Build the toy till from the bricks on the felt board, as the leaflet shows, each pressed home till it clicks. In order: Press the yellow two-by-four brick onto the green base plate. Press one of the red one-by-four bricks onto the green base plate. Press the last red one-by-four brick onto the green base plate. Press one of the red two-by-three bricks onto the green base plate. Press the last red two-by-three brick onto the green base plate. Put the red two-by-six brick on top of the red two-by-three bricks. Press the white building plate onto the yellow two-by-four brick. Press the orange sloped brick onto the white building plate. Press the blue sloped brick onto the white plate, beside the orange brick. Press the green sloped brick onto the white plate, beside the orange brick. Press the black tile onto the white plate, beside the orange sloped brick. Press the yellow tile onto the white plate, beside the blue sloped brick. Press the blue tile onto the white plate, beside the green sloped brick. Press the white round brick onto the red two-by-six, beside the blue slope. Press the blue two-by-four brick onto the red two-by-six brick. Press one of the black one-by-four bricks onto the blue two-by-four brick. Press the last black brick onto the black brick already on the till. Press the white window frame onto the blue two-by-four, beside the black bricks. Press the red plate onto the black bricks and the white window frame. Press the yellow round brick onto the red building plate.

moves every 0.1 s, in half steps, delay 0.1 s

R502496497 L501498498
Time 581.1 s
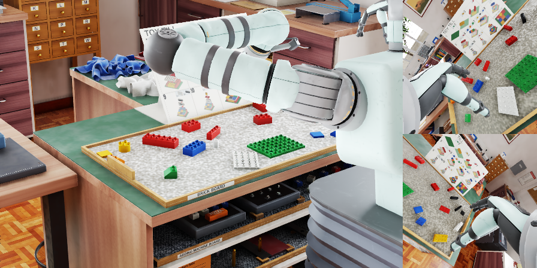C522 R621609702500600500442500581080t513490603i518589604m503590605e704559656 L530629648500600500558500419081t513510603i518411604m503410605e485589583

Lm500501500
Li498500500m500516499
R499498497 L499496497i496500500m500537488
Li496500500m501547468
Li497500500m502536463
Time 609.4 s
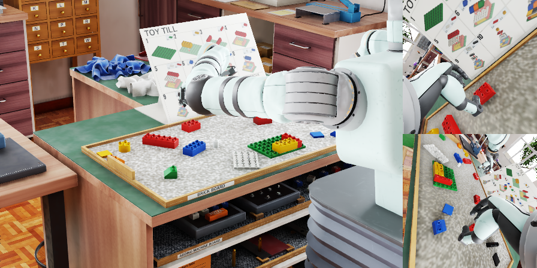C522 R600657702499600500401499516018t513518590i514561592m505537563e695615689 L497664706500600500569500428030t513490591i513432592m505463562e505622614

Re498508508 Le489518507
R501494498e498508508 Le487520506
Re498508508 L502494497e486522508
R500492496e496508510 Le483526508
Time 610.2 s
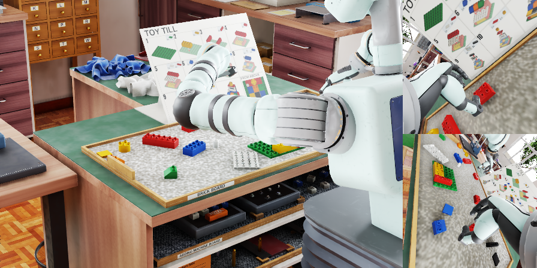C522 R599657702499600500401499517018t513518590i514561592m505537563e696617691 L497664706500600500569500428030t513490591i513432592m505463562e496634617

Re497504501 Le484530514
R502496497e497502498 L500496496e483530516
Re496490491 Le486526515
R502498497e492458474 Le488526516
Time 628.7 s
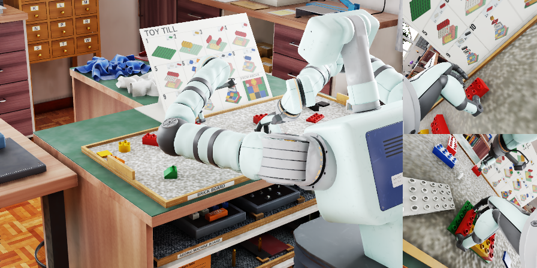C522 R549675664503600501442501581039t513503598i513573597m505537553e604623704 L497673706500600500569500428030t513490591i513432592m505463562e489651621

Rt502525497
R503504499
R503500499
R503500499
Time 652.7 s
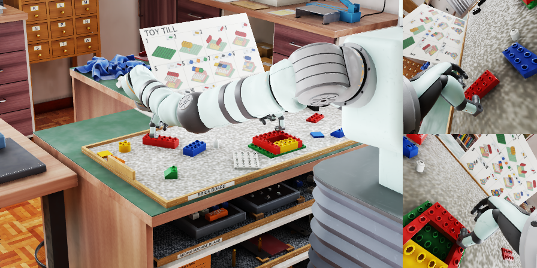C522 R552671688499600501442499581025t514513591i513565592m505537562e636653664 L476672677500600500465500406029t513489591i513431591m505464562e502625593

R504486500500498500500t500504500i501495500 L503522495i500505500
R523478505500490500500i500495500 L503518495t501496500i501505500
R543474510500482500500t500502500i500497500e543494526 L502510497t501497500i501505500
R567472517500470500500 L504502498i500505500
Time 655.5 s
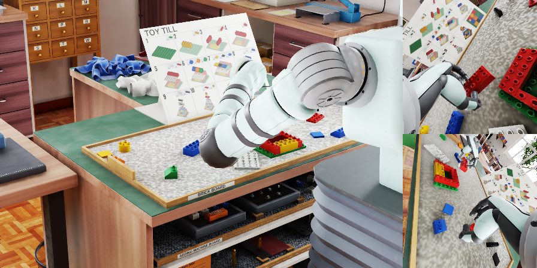C522 R600657702500600500401500516013t514521591i514558591m506537562e686638675 L530666678499600500534500406017t514481591i514442592m505463553e515644589

L582502501500470500500e550506538
L561504500500476500500e528494531
L539504498500484500500e514490523
L520506498501492498500e505494510
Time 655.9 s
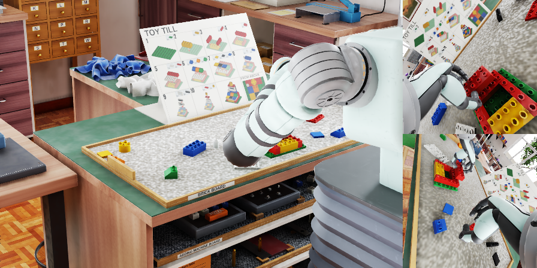C522 R600657702500600500401500516013t514521591i514558591m506537562e686639675 L549667679499600500556500417017t514481591i514442592m505463553e527646598

L507508497
hold
L498500496
hold
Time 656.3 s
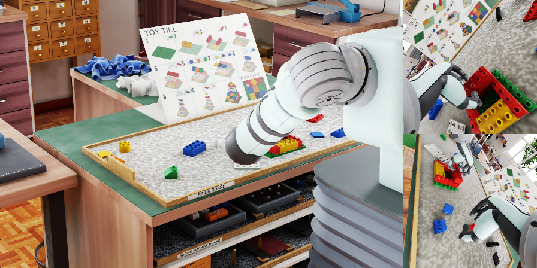C522 R600657702500600500401500516013t514521591i514558591m506537562e686639675 L551668679500600500558500418017t514481591i514442592m505463553e528646598

hold
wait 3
R498498496 L497498498
hold
hold
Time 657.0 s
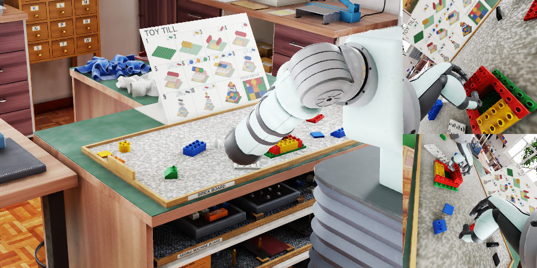C522 R600657702500600500401500516013t514521591i514558591m506537562e686639675 L550669679500600500558500418017t514481591i514442592m505463553e527646598

hold
L499498497
L498498499501502503500
L498498499
L499500497
L499504497
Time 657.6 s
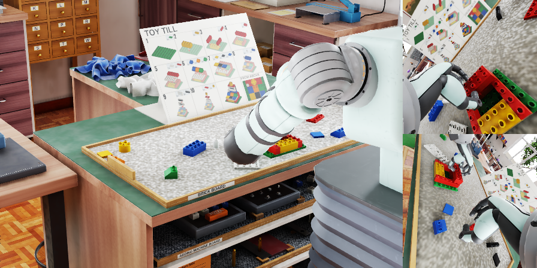C522 R600657702500600500401500516013t514521591i514558591m506537562e686639675 L550669679499600500557501418017t514481591i514442592m505463553e527646598

L499504497
L499502497
hold
hold
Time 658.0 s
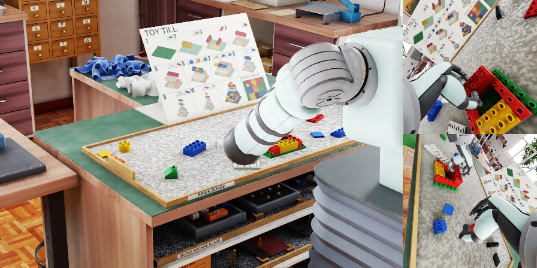C522 R600657702500600500401500516013t514521591i514558591m506537562e686639675 L550670679499600501557501418017t515481591i514442592m505463553e527646597

L499498497t500497499i501504499
R499496497 L500496496t500500501i500501500
Lt500501500i500499500
L499496497t500502500i500498500
Lt500503500i500498500
L499492497t499504500i499497500
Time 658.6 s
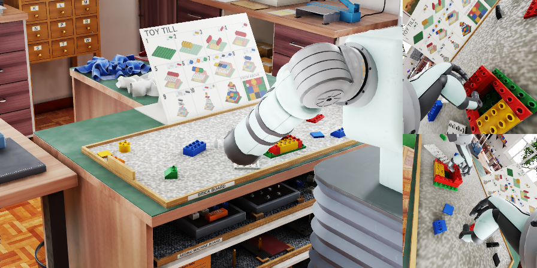C522 R600657702500600500401500516013t514521591i514558591m506537562e686639675 L550670679499600500557501418019t515483591i514440592m505463553e527646597

L499476497t499504500i499497500e489484510
L497462501498500499500t499502500i499497500m500501504e481472519
L487476518491500495500m500501506e486466527
L476498535487500490500m500501506e493468531
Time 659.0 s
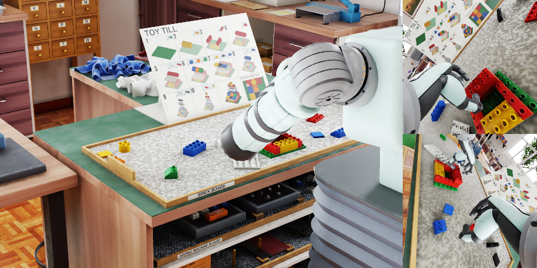C522 R600657702500600500401500516013t514521591i514558591m506537562e686639675 L550665679499600500557500418024t514487591i513437592m505463554e525643599

L483508525m500500505
L493510507499500497500m500500504
L498514499
L500518496
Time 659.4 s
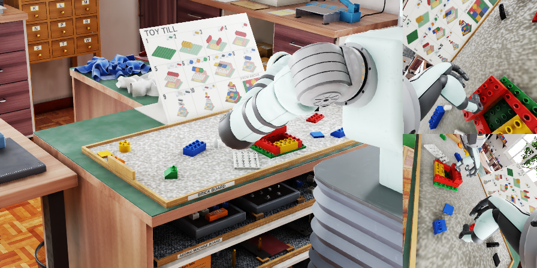C522 R600657702500600500401500516013t514521591i514558591m506537562e686639675 L547668685504600494557493418024t514487591i513436592m505464562e524639603

L499522494
L498528496
L497528498t500501501
hold
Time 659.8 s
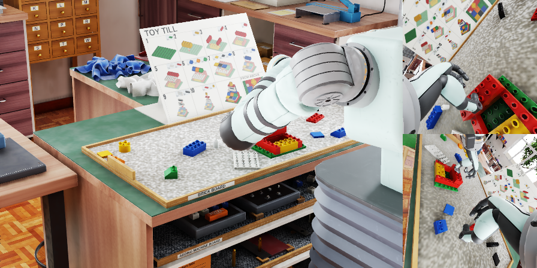C522 R600657701500600500401499516013t514521591i514558591m506537562e686639675 L547669684504600494557493418023t513485590i513436592m505464562e524639603

L497512498
L495502497
L497500498t501502502
L498500496
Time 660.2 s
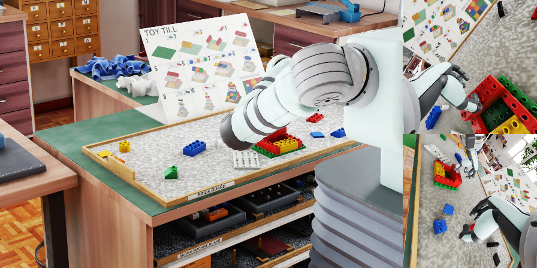C522 R600657702500600500401500516013t514521591i514558591m506537562e686639675 L547669685505600493557492418024t513486590i513436592m505464562e524639603

hold
hold
L500490496
L500480496
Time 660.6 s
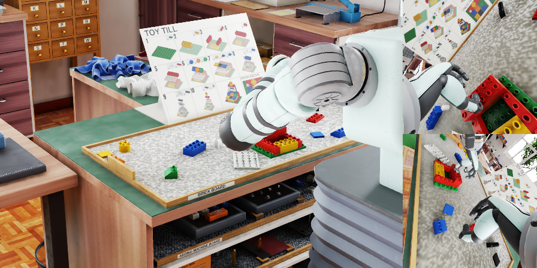C522 R600657702500600500401500516013t514521591i514558591m506537562e686639675 L547669685504600494557493418024t514486591i513436592m505464562e524639603

L499484497t499500500
Lt499499499
hold
hold
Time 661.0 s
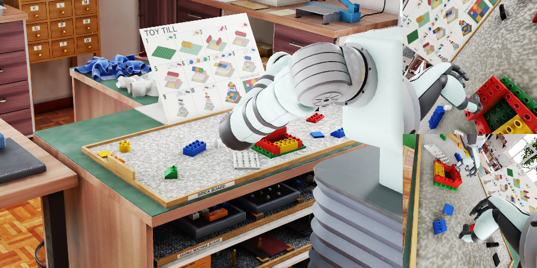C522 R600657702500600500401500516013t514521591i514558591m506537562e686639675 L547667684504600494557493418024t513486591i513436592m505464562e524639603

L501490498i500499500e492488505
R496498495 L498486496e487484506
R482496484500488500500 L477490488500498500500e479492492
R463496468500474500500 L453494478500496500500e470500477
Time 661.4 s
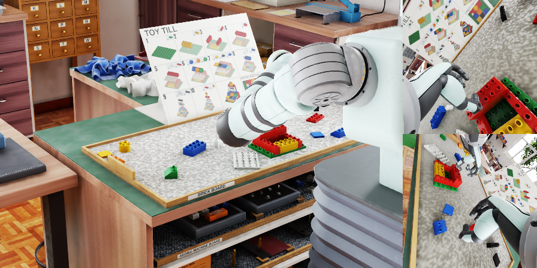C522 R599657701500600500401500515013t514521591i514558591m506537562e686639675 L546665684504600494557493418024t513486591i513435592m505464562e523637604

R444500454500460500500 L427496467500494500500e457502459
R430506443500450500500 L408498458502494501500e448500447
R421508437500444500500 L399498454502494501500
R420510435500442500500e411510516 L397496453502494501500
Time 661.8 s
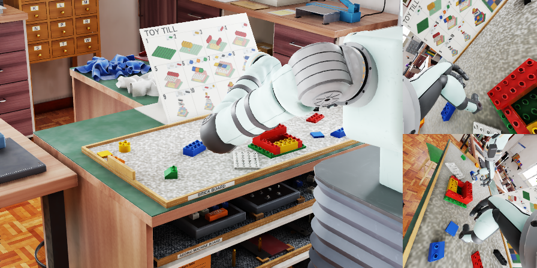C522 R583659689500600500403500476013t514521591i514558591m506537562e671640680 L526665676503600496561494421024t513486591i513435592m505464562e511637591

R420512435500442500500e405510510 L397496453502492501500
R420514435500442500500e401504505 L396498455501492503500
R422514436500442500500e398498498 L398500456501494503500
R422514436499442502500e395494492 L399502454502494501500
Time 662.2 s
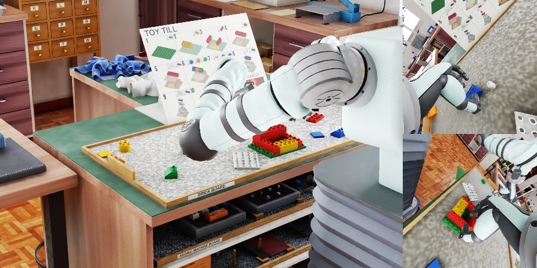C522 R566663675501600500423501436013t514521591i514558591m506537562e649641681 L503665666503600497565496424024t513486591i513435592m505464562e501635578

R420514435499442502500e392490485 L397502453502492501500
R421514433502442501500e387484478 L397502453501492503500
R422514436502442501500e385476469 L399506454501492503500
R424514437499444502500e386470460 L400506457503492502500
